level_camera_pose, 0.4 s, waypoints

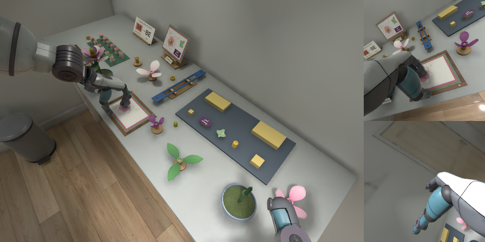R 160 187 13, 31 -7 95, 95 -2 -31, 119, tips 21 -14 152, 30 130 154, 6 130 155. L -262 585 517, -8 99 -15, -65 -16 -74, 49, tips 21 -23 153, 30 -93 154, 6 -93 155. Camera 1473, 1 79 61, 100 -1 0
R540547253531493595595498469119t500500500i500500500m500500500 L434646379492599485435484426049t500500500i500500500m500500500

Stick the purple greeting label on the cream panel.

L434637379493599485435484426049t500501500m500500499
